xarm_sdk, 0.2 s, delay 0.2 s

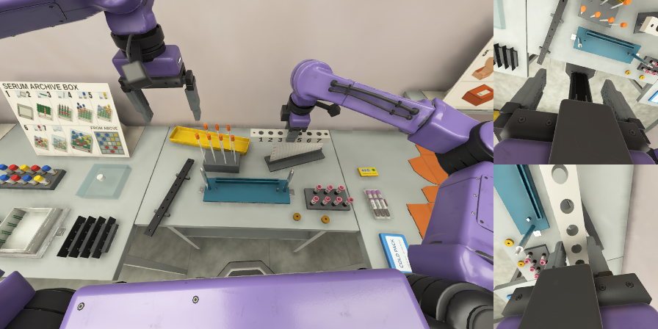R 533 -168 215, 16 -1 -99, 98 -7 16, 37. L 434 141 393, 0 0 -100, 0 -100 0, 94. Base. Head -3 56. Camera 121 -4 651, 56 -3 -83, -5 -100 0
right.set_servo_cartesian([532.7, -167.5, 214.6, 170.7, -0.2, 85.8])
right.set_gripper_position(336)
left.set_servo_cartesian([434.4, 140.8, 393.2, -180.0, 0.0, 0.1])
left.set_gripper_position(850)
base.move(0.0, 0.0, 0.0)
head.move(-2.7, 56.1)

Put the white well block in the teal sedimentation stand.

right.set_servo_cartesian([476.0, -69.1, 189.1, 171.1, -0.2, 85.9])
right.set_gripper_position(242)
left.set_servo_cartesian([434.3, 141.1, 393.5, -180.0, 0.0, 0.1])
head.move(-2.7, 56.0)
